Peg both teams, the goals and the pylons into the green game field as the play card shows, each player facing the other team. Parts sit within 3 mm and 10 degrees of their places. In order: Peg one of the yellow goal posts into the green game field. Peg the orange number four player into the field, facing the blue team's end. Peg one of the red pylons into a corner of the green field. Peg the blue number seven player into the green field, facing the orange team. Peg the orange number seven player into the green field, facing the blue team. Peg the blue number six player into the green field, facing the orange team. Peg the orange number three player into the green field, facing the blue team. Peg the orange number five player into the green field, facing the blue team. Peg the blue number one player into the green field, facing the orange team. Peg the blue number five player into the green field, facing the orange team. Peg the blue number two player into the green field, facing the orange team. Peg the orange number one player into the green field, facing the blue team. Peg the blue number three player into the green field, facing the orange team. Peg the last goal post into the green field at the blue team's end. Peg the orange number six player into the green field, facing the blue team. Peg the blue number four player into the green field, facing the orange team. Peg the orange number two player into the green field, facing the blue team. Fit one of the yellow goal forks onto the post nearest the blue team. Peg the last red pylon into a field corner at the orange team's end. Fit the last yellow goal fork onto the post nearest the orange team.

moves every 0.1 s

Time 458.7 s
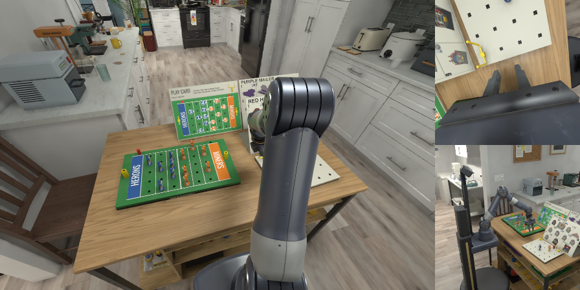C544 R558653382527596508530500405034e536543311 E486544

R561499503501499497500
R561499502501499497500
R561499502501499497500
R561500503501499497500
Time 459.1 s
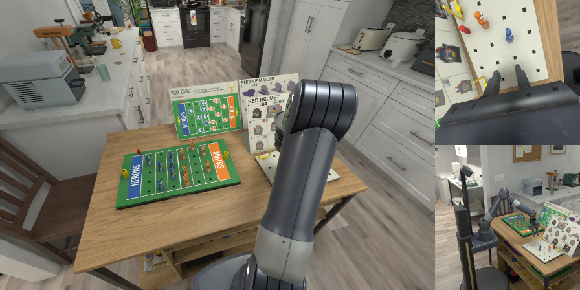C544 R585653383530595510531500405034e546545313 E486544

R559502502501499498500
R549507502501499498500
R537512502
R521513501
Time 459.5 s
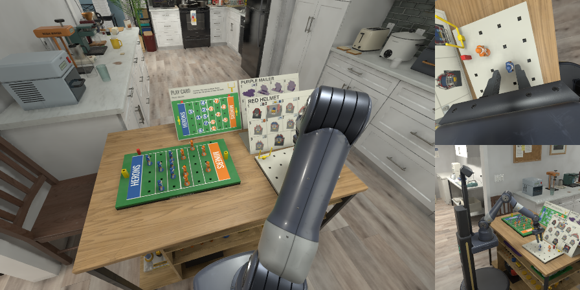C544 R604657384532594511532500405034e556549316 E486544

R508510500
hold
R499501499
hold
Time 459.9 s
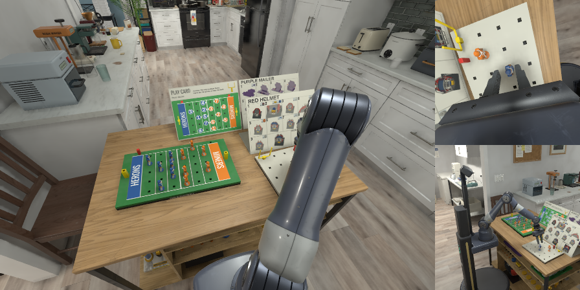C544 R605660384532594511532500405034e558551317 E486544

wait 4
R499500500
hold
hold
hold
R500507499
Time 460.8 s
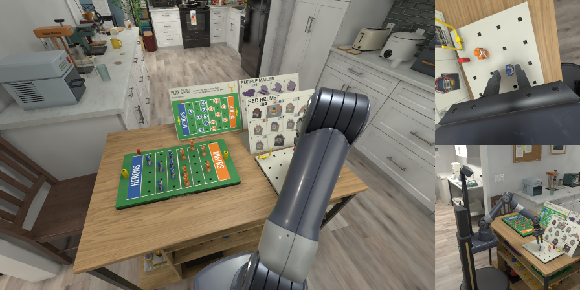C544 R604660385532594511532500405034e558551317 E486544

R499516499
R500524499
R500527500
R500522500
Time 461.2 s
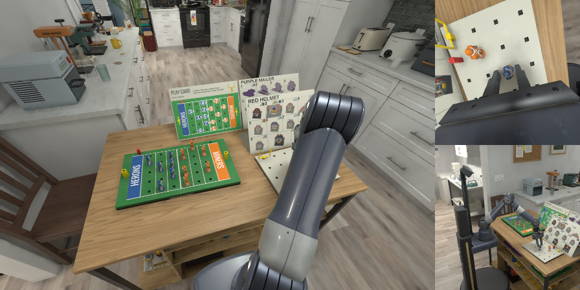C544 R604669384532594511532500405034e560555322 E486544

R500513500
R500505499
hold
hold
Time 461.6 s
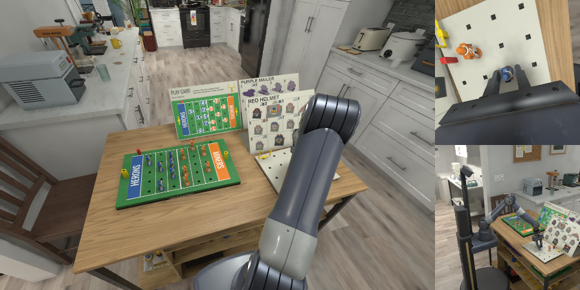C544 R604673384532594511532500405034e560557323 E486544

R499499499500500500466
hold
hold
hold
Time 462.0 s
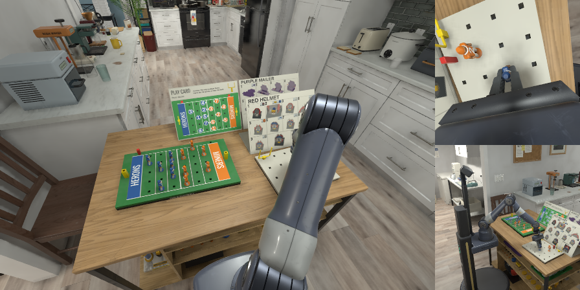C544 R604673384532594511532500405014e560557323 E486544

hold
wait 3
R500496499
R500492499
R500484499
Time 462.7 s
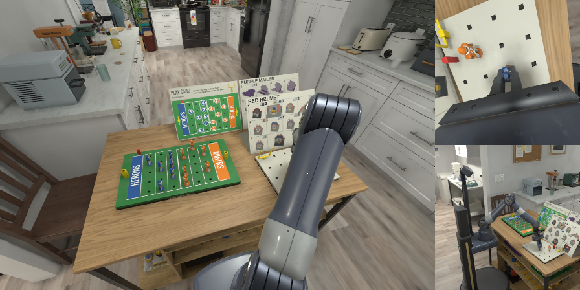C544 R604672384532594511532500405014e560556322 E486544

R499477499
R495469500500497500500
R487465502499495501500
R471466505498492501500
